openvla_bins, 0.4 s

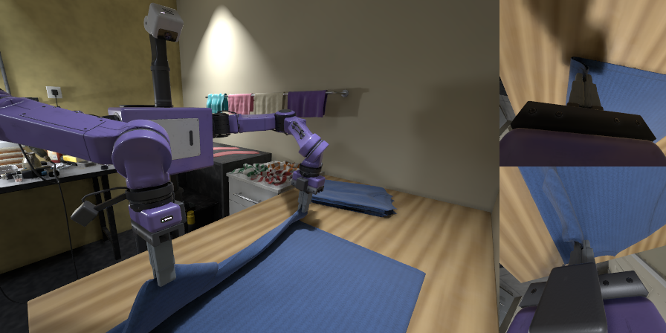R -143 180 379, 10 98 15, 69 4 -72, 4. L 184 140 775, -7 94 33, 69 28 -66, 5. Base. Camera 1230, 1 -97 -26

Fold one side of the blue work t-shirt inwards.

149 162 115 120 130 120 9 137 142 122 130 127 130 0 128 128 128
